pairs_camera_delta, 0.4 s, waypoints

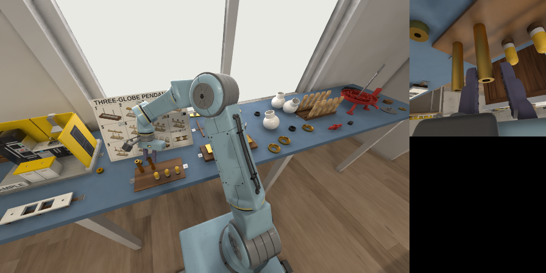R -251 95 604, -9 94 32, 98 14 -15, 26. Base. Camera 1430, 0 -72 -69

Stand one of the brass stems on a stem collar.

position x=+0 y=+0 z=+0 grip=-26
